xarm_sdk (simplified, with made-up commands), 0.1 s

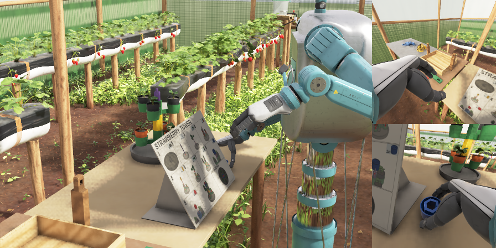R 377 -70 773, 15 56 -82, 97 -25 1, 74, tips 15 2 125, 21 91 125, 4 91 126. L 280 522 1111, 49 -41 -76, -65 -76 0, 53, tips 15 -13 124, 21 -81 125, 4 -81 125. Base. Camera 258 1781 1520, 13 -94 -30, -99 -14 0
right.set_servo_cartesian([376.8, -70.1, 773.1, 179.6, -35.4, 75.5])
right.set_gripper_position(659)
right.move_thumb(15.1, 1.7, 124.7)
right.move_index(21.1, 90.8, 125.5)
right.move_middle(4.1, 91.3, 125.9)
left.set_servo_cartesian([279.9, 521.8, 1111.4, -179.8, -40.1, -40.3])
left.set_gripper_position(471)
left.move_thumb(15.3, -12.8, 124.3)
left.move_index(20.8, -80.6, 125.3)
left.move_middle(3.9, -81.2, 125.4)
base.move(0.0, 0.0, 0.0)

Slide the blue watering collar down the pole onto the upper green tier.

right.set_servo_cartesian([376.6, -70.5, 773.1, 179.7, -35.3, 75.5])
right.set_gripper_position(620)
right.move_thumb(15.1, 4.1, 124.7)
right.move_index(21.1, 87.3, 125.5)
right.move_middle(4.1, 87.8, 125.9)
left.set_servo_cartesian([280.0, 521.9, 1111.3, -179.8, -40.1, -40.3])
left.set_gripper_position(473)
left.move_thumb(15.4, -12.6, 124.3)
left.move_index(20.8, -80.9, 125.3)
base.move(0.1, 0.0, 0.0)
